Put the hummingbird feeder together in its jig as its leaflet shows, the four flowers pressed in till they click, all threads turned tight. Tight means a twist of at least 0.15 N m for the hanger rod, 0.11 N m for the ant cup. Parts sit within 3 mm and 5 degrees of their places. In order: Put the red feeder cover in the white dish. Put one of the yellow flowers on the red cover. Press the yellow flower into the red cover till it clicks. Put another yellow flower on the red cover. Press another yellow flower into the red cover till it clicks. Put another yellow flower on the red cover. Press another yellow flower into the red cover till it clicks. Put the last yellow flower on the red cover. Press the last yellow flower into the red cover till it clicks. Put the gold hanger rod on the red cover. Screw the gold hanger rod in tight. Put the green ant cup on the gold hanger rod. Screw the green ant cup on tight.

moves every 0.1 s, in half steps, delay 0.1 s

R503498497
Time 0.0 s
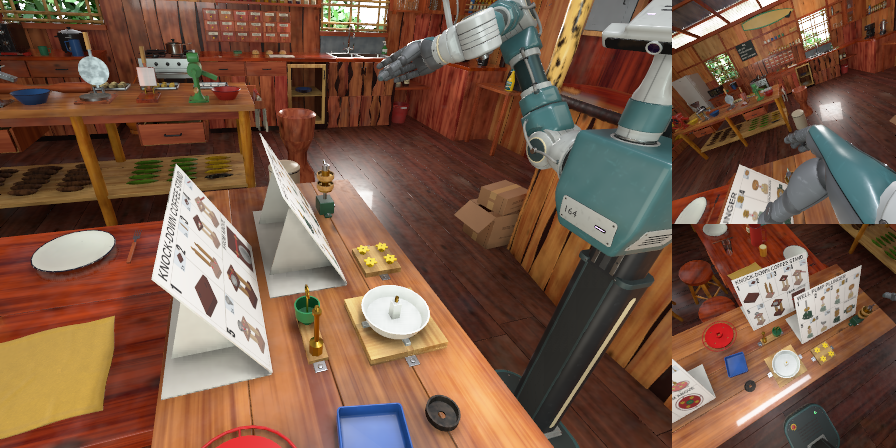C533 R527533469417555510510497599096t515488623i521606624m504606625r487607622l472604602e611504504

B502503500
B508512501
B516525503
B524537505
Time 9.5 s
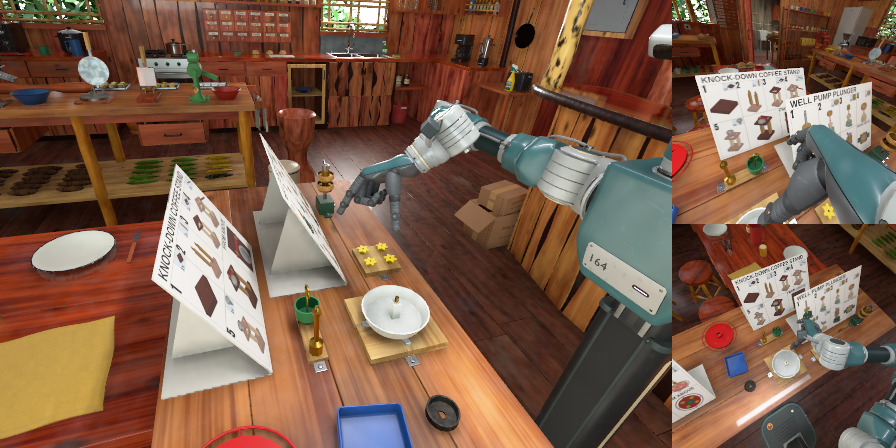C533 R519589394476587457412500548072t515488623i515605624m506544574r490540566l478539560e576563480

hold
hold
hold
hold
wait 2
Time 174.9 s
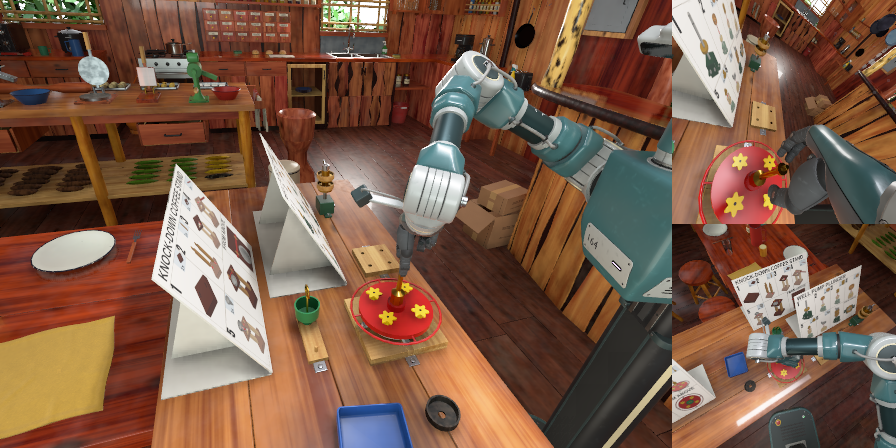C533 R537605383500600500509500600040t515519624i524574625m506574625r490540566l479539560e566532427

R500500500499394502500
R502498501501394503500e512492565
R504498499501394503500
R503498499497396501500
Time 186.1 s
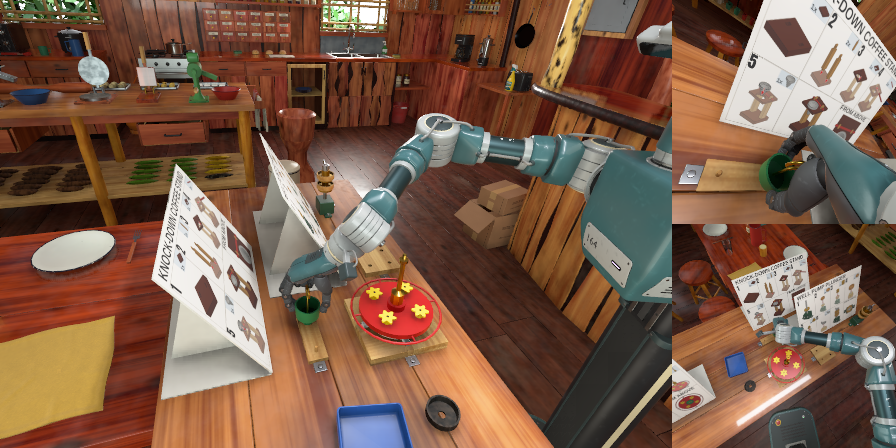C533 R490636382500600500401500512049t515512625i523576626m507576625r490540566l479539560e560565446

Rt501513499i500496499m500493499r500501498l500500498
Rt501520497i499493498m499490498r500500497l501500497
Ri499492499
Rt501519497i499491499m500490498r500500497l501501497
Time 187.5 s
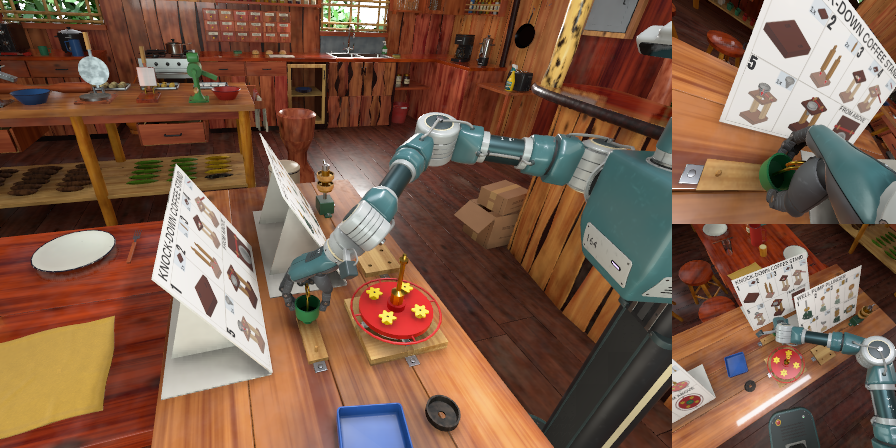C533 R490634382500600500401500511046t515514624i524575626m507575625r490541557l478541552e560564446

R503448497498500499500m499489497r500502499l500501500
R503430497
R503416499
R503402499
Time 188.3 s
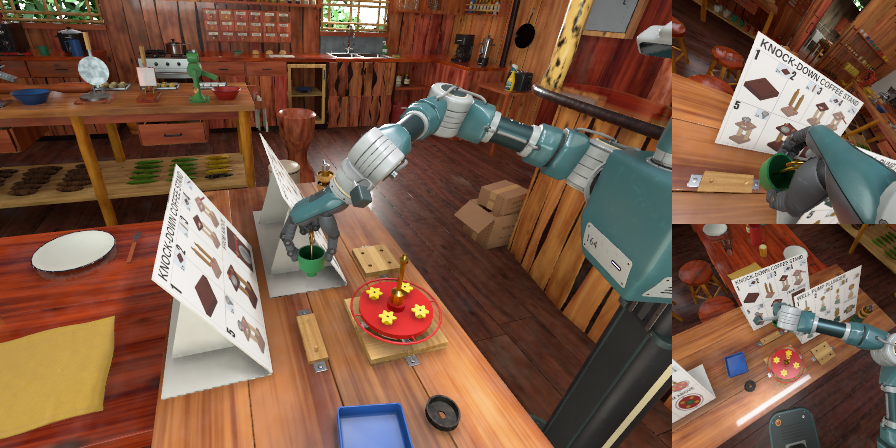C533 R493600382500600499400500507046t515514624i524575626m506575625r490543556l478542551e564549450

R559440501500466500500
R563448500500464500500
R565450501500464500500
R570458498500464500500
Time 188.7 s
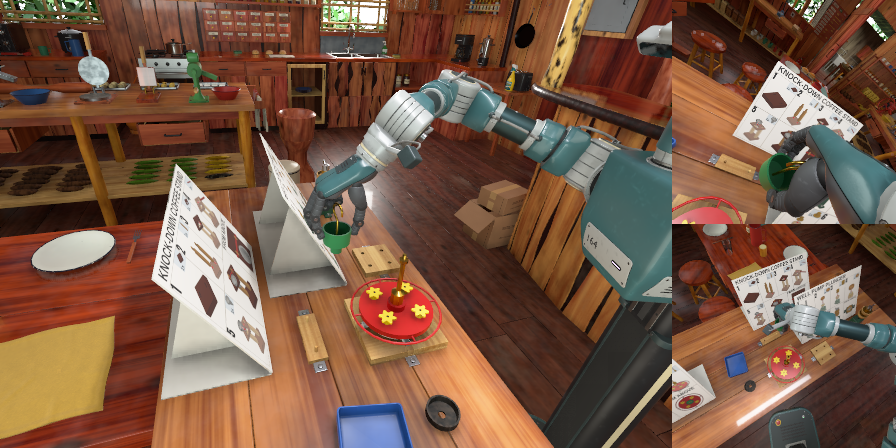C533 R506586383500600500402499478046t515514624i524575626m506575625r490543556l478542551e571542462

R577468498500464500500e530490544
R584482501500464500500
R590494501500464500500
R587500499501466498500
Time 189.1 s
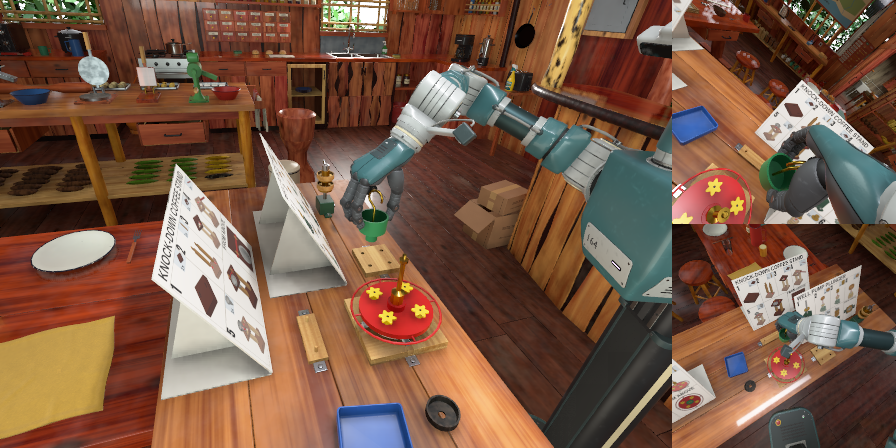C533 R524582383499600500412499453046t515514624i524575626m506575625r490543556l478542551e578541472

R577504498501470498500
R558510498501478498500
R539516498501486498500
R520512498500492500500
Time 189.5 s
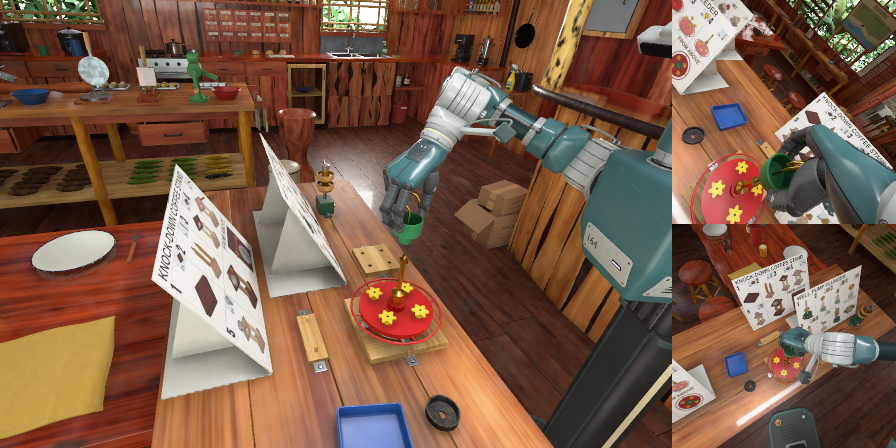C533 R537584383500600500421500439046t515514624i524575626m506575625r490543556l478542551e581544477

hold
hold
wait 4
R501502496
R501506496
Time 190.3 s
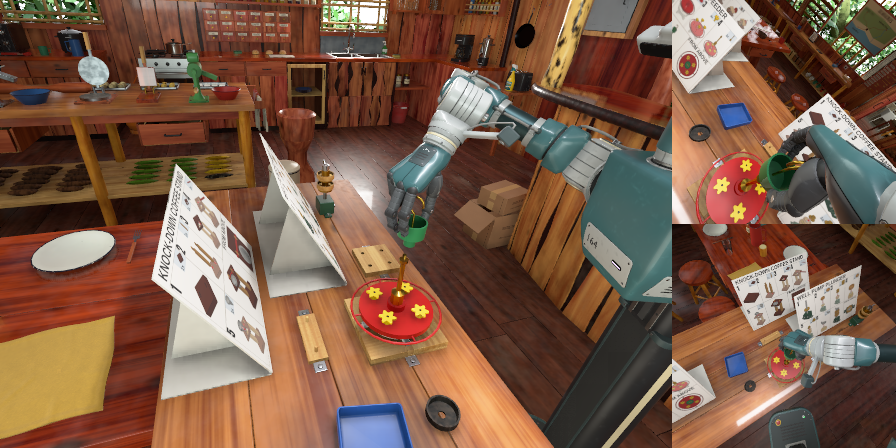C533 R537584383500600500422500437046t515514624i524575626m506575625r490543556l478542551e581544478

R499510497
R499510497
R499508497
R499508497
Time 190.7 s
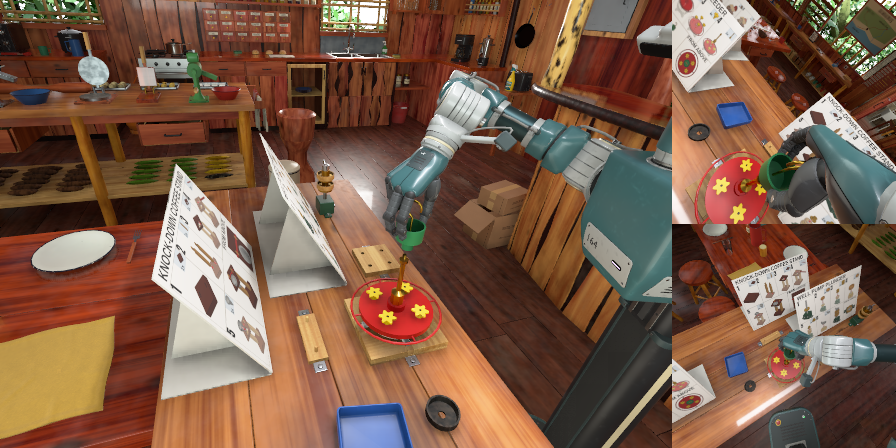C533 R537586383500600500422500437046t515514624i524575626m506575625r490543556l478542551e581545478

R499510497
R499510497
R501510496
R501510496
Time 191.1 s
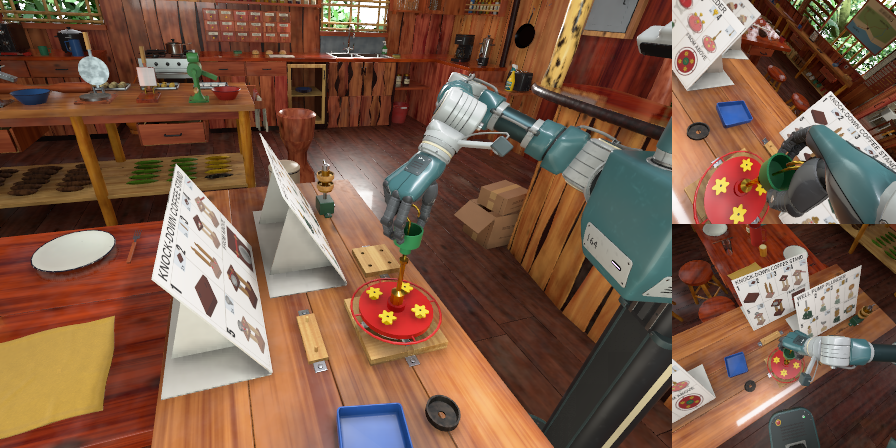C533 R536589383500600500422500437046t515514624i524575626m506575625r490543556l478542551e580546478

R501510496
R501510498
R503510499
R503510497
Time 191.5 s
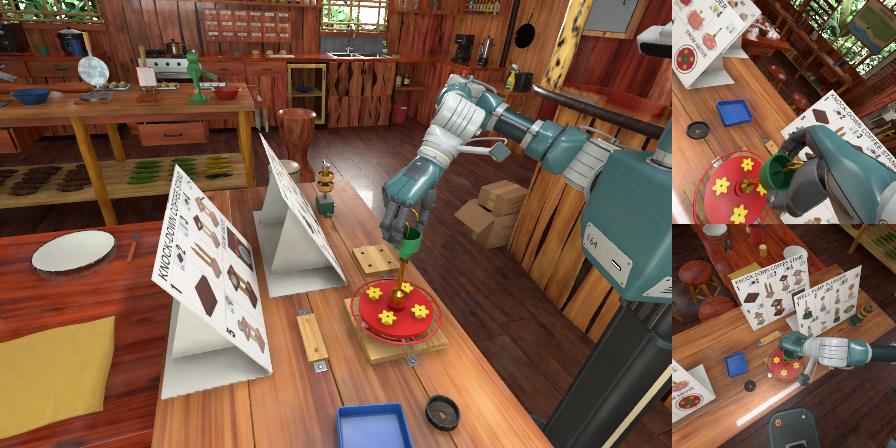C533 R536591383500600500422500437046t515514624i524575626m506575625r490543556l478542551e580547478

R501506496
hold
hold
R501502498501540498500e495474484
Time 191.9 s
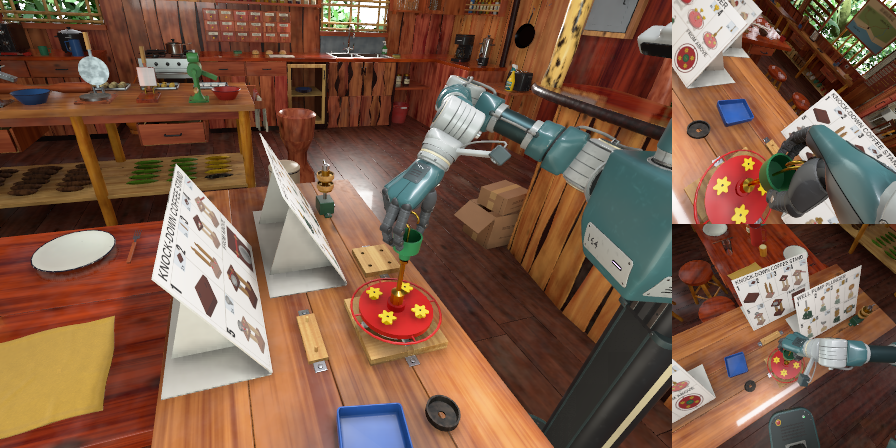C533 R536592383500600500422500437046t515513624i524574626m506574625r490543556l478542551e580548478

R503500499501580498500
R503500497501602498500
R503502499501608498500
R504502499503610499500
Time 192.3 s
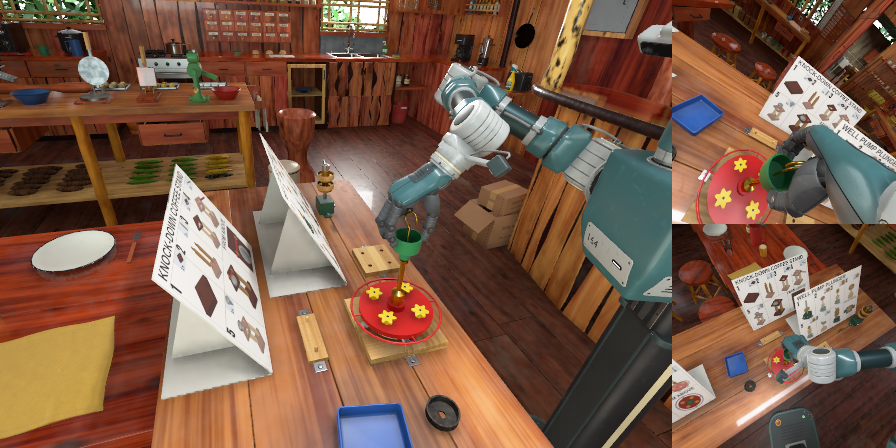C533 R536592383501600499400501491046t514514624i524574626m506574625r490543556l478542551e577541470

R505502497503610499500e468462401
R508502496503610499500e485442394
R508502496503610499500e500434392
R508504496501612498500m501489496e505446398
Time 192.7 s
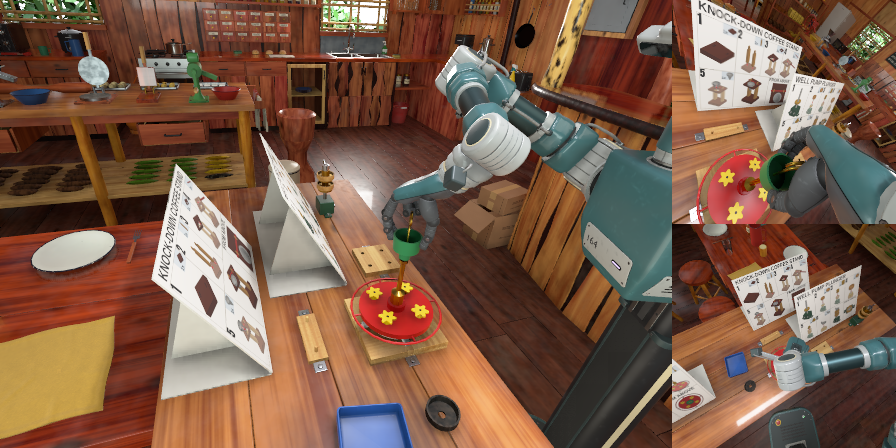C533 R536592383500600500425500566046t514514624i524574626m506575625r490543556l478542551e571530450

R508504496501612498500e503466408
R506504496501610496500e502478418
R506504494499610496500
R506502494499610497500e487518458
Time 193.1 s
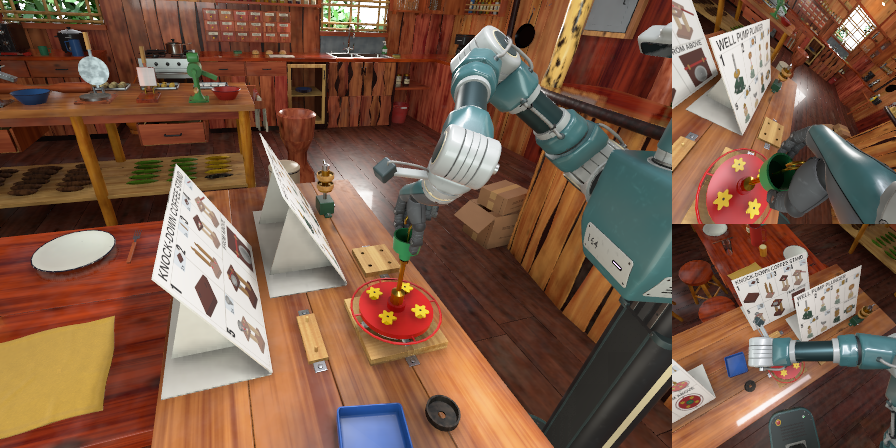C533 R537592384500600500498500600046t515514624i524575626m507575625r490543556l478542551e572521430

R506504496499610497500e485524474
R504504493499610497500
R504502493499610497500
R504502493499610497500
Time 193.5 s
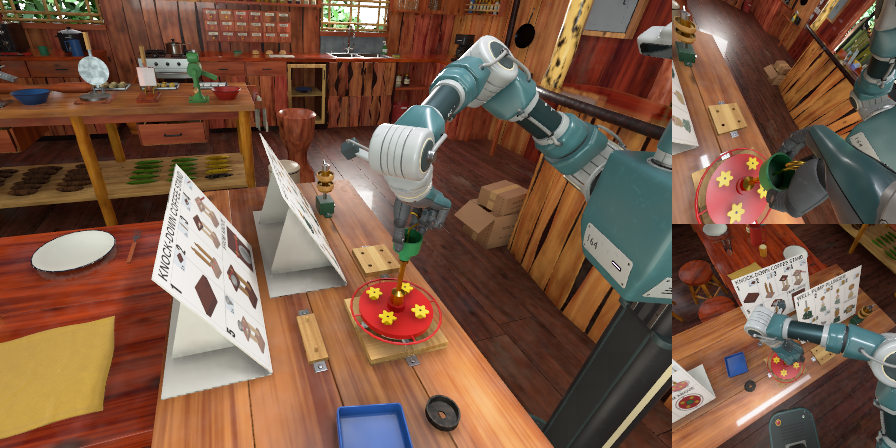C533 R537592383500600501578500562046t515514624i524575626m508575624r490543556l478542551e569526425

R504502493499612497500
R503502492498612499500
R502502494498610499500e501516578
R502500494498610499500
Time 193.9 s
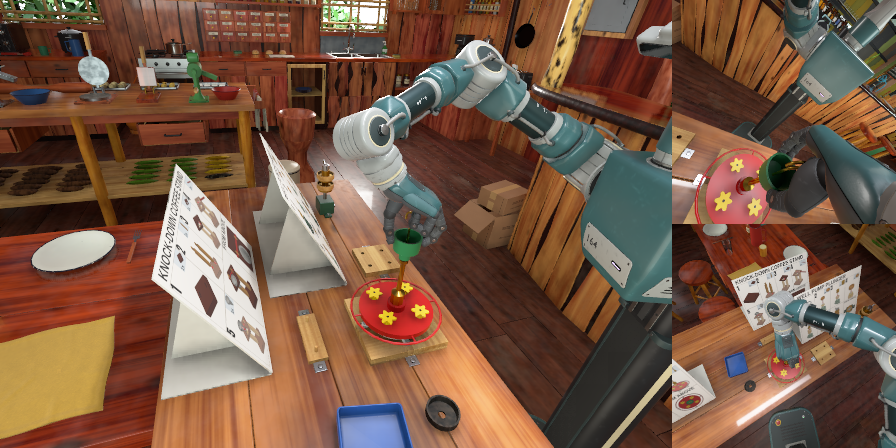C533 R537592383499600501600501495046t515514624i524574626m508575624r490543556l478542551e568527432

R500500494496612499500
R502500494498612499500
R502500494498608499500t501514499i499494499m499492498
R500500494498600499500t500505500i500498500m500497500e548474565
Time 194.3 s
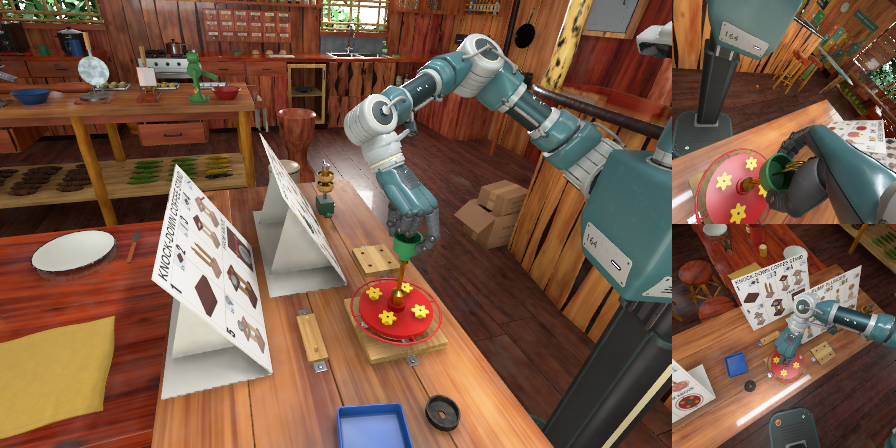C533 R537592383500600501564501423046t515513624i524574625m507574624r490543556l478542551e574525450

R499500496498584499500t501500500i500501500m500501500e542484556
R501500496497550501500t501500500i500502500m500502500
R501500496497518501500t501499500i500503500m500503500
Rt501499500i500503500m500503500
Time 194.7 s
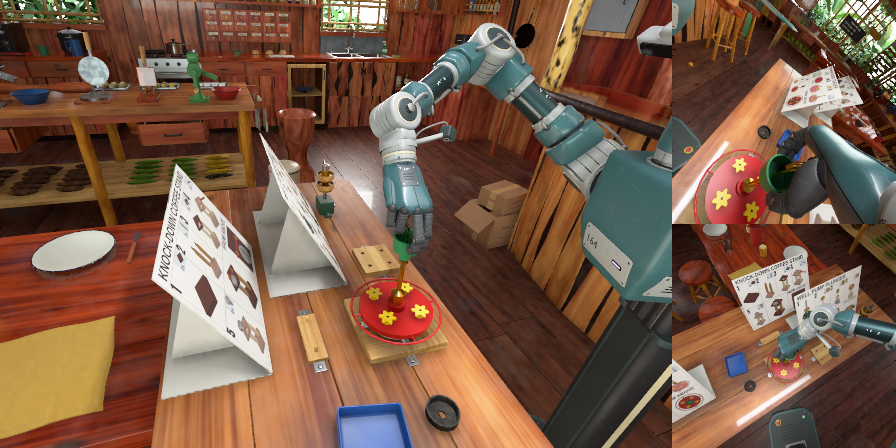C533 R536592382500600500519500402051t515510624i524576625m507576625r490543556l478542551e583521461

Rt500496500i500507500m500507500r500499501l500499501
Rt500496500i500508500m500507500r500499502l500500503
Rr500498506l500499504
R503498499500494500500t500501500m499502501r500499504l501498506
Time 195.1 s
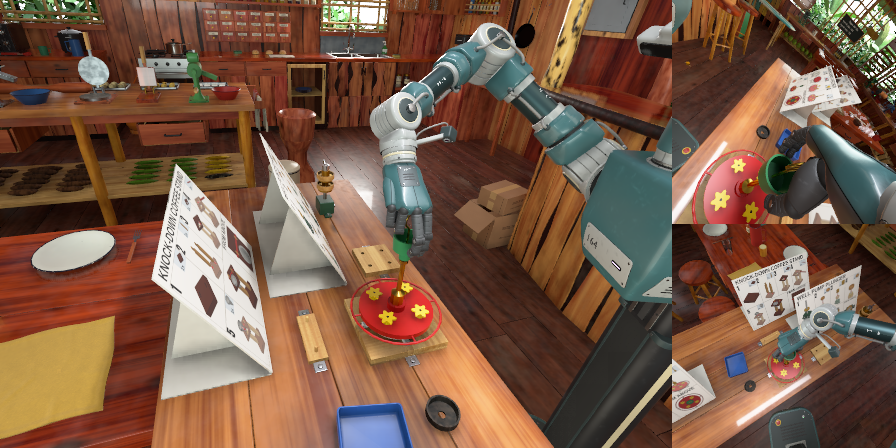C533 R536592382500600500519500402061t515507624i524583626m507583625r490542557l478542553e583521461

R503500499500472500500t500503500r500499506
R503500499500444500500r500499505l500500502
R503500499502418501500l500500502
R505500497502398501500
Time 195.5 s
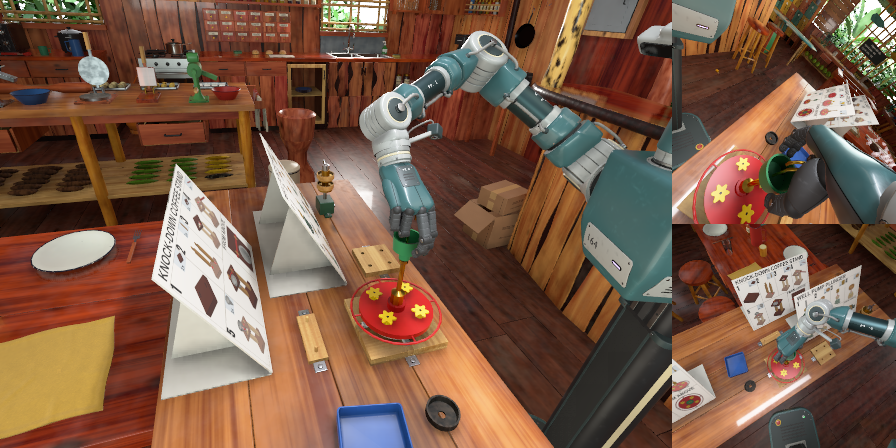C533 R537592382500600500554500416060t515509624i524585626m506584626r490540565l478540558e576527457

R505502497500390500500r500500501
R505502497500390500500e456528416
R504500499499390502500l501499501
R504498499501388503500
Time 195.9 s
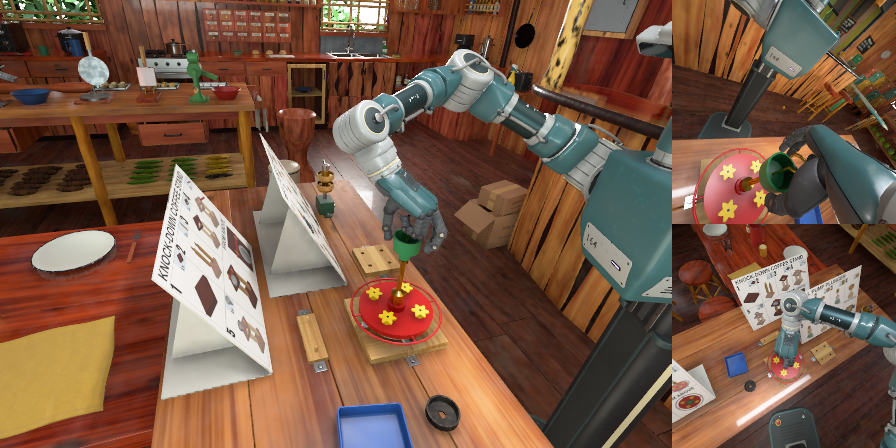C533 R537592382500600499596500472060t515509624i524585626m506584626r490540566l478540559e568532445

R504500501502388501500
R503500499502388501500e493500439
R503500499501390503500e504480449
R503498497501390503500e518458458
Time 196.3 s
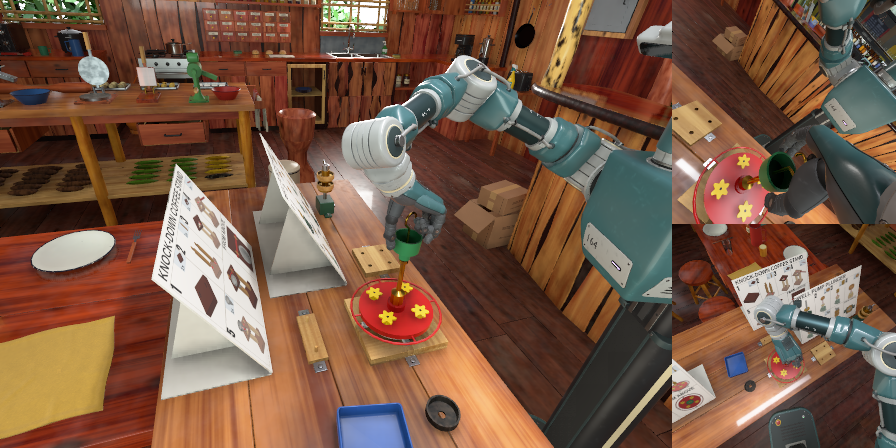C533 R537592383501600499585500552060t515509624i524585626m506584626r490540566l479539560e565534431

R503498499501388503500e524452472
R501500498501388503500e530446485
R501500498501390503500e530452504
R501498498501390503500
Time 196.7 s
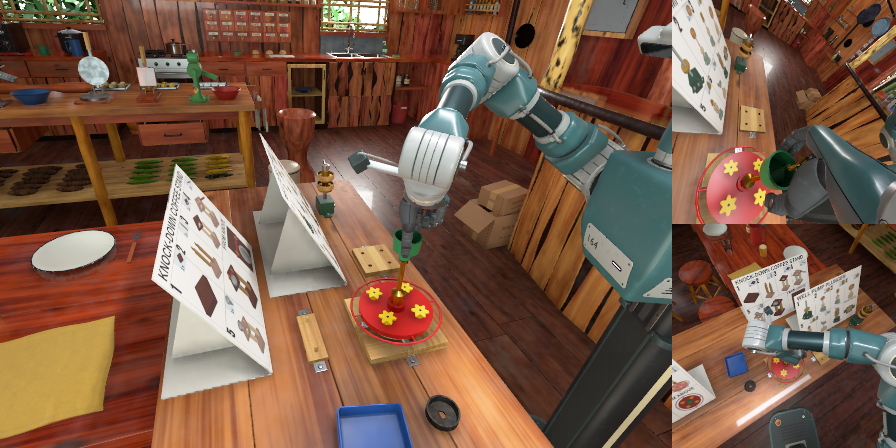C533 R537592383501600499519500598060t515509624i524585626m506584626r490540566l479539560e570524426

R502498501501390503500
R503498499499390502500e520484566
R503498499499390502500
R503498497499390502500
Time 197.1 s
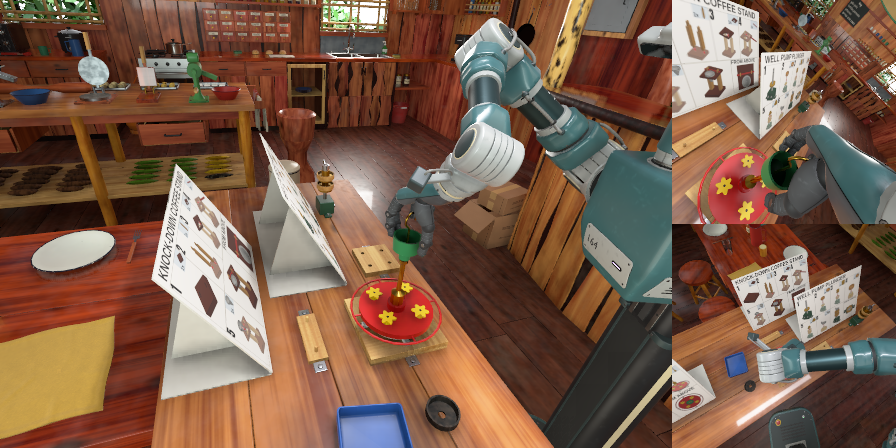C533 R537592383500600500433500574060t515509624i524585626m506584626r490540566l479539560e576518440

R503498499499390502500
R503498499500390500500
R503498499500390500500
R501498498499392502500t500503500i500497500m500497500
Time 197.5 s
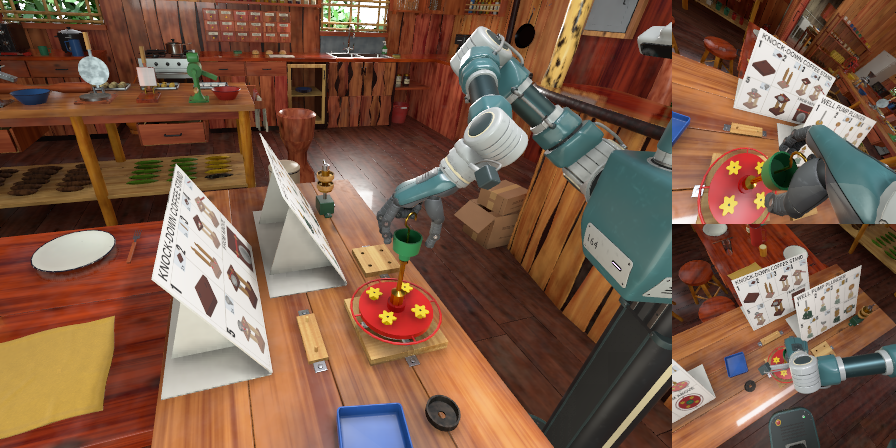C533 R537592383501600501401501510060t515509624i524585626m506584626r490540566l479539560e579522456

R501500498497398501500t500505500i500495500m500495500
R503500499498406499500m500495500
R501498498497438501500t500504500i500495500m500495500e512536540
R501498498497476501500t499504500i500495500m500499500
